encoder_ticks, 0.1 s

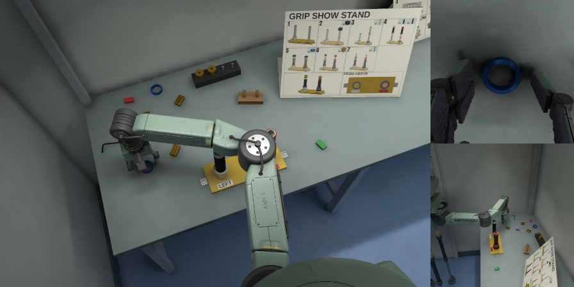R joints 23 93 -88 86 -87 92 -117, 763 198 825, -1 1 -100, 1 -100 -1, 66. Torso joints 617. Base. Camera 186 81 1893, 47 -10 -88, -32 -95 -6
2309,3105,1047,3025,1062,3097,712,66,617,0,0,2048

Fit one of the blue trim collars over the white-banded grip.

2309,3103,1046,3026,1060,3094,713,66,617,0,0,2048
